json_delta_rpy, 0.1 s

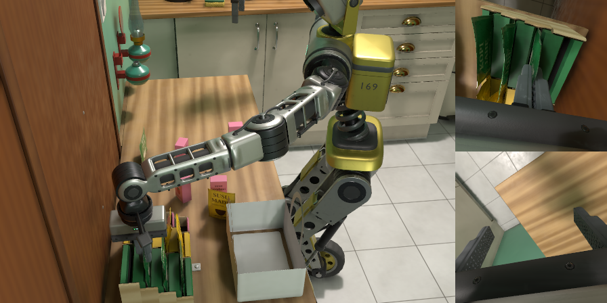R 380 -349 308, 0 0 -100, 0 100 0, 110. L 388 660 141, -3 -3 -100, 95 31 -4, 2. Base. Camera 61 1336 949, 17 -79 -59, -98 -21 0

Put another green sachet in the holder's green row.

{"left": {"position": {"x": -0.2, "y": 0.0, "z": -0.8}, "grip": 0.05}}
